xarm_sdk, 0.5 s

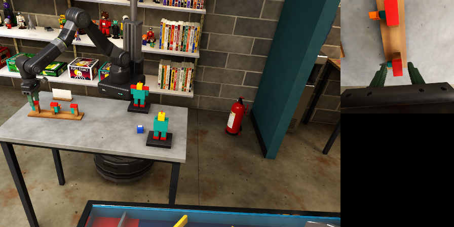R 633 -232 86, 0 0 -100, 95 30 0, 48. Base. Camera 1576 818 852, -81 -22 -54, -31 95 8
arm.set_servo_cartesian([633.2, -232.0, 86.4, 179.9, 0.2, 107.4])
arm.set_gripper_position(371)
base.move(0.0, 0.0, 0.0)

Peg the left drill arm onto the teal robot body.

arm.set_servo_cartesian([633.5, -232.4, 86.5, 179.9, 0.1, 107.4])
arm.set_gripper_position(0)
base.move(0.0, -0.1, 0.0)
